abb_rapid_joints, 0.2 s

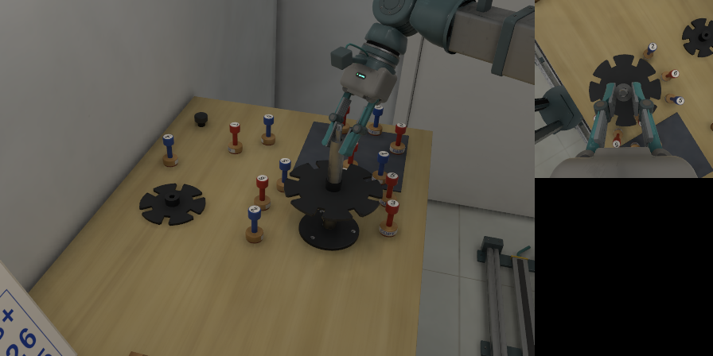R joints 29 89 56 56 33 -89 -89, 612 -170 183, 27 47 -84, 87 -50 0, 23. Torso joints 715. Base. Camera 526 607 664, 21 -79 -58, -96 -27 1
MoveAbsJ [29.0,89.3,56.1,56.1,32.8,-88.9,-89.4], vmax, fine, tool0;
g_MoveTo 22.8;
Set_torso [715.0];
Set_base [0.0,0.0,0.0];

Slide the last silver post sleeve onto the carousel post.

MoveAbsJ [29.0,89.1,56.1,56.1,32.9,-88.8,-89.6], vmax, fine, tool0;
g_MoveTo 38.9;
